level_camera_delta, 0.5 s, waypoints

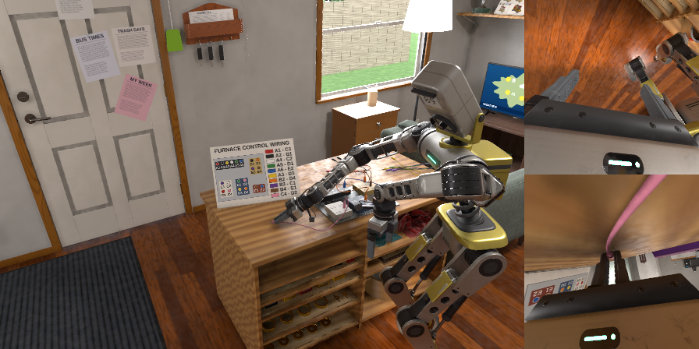R 20 974 1460, -82 58 -1, 1 0 -100, 11. L 357 820 1048, 0 100 0, 71 0 71, 110. Base. Camera 990, -2 45 89, 100 5 0

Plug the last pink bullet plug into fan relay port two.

R502436501499508487489 B500500500
